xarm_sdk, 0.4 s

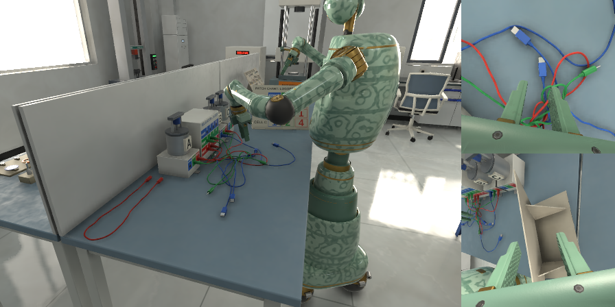R 353 -458 314, 35 55 -75, 26 -83 -49, 50. L 417 219 101, -18 -16 -97, -62 79 -1, 30. Base. Camera 148 1288 499, 27 -87 -40, -95 -30 1
right.set_servo_cartesian([352.6, -458.3, 313.7, -146.9, -25.8, 1.3])
right.set_gripper_position(388)
left.set_servo_cartesian([416.8, 219.0, 100.5, -179.2, -14.1, -142.0])
left.set_gripper_position(234)
base.move(0.0, 0.0, 0.0)

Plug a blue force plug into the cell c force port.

right.set_servo_cartesian([352.8, -458.4, 313.6, -146.9, -25.8, 1.3])
left.set_servo_cartesian([399.9, 218.3, 90.7, -179.3, -12.6, -164.3])
base.move(0.1, 0.0, 0.0)
